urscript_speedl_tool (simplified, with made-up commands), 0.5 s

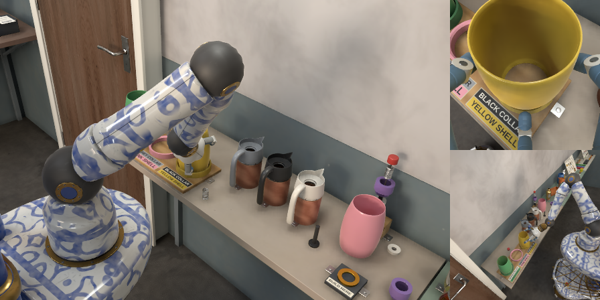R -62 759 1081, 5 65 76, 83 39 -40, 102, tips 0 -61 146, 53 32 146, -46 27 146. Base. Camera 853, 3 57 82, 100 -5 0

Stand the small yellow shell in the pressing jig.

speedl(in_tool([0.000, 0.001, 0.001, 0.00, 0.00, 0.00]), a=5)
rq_move(56)
set_thumb([0.000, -0.018, -0.001])
set_index([0.015, 0.012, -0.001])
set_middle([-0.010, 0.006, 0.000])
set_base([0.000, 0.000, 0.000])
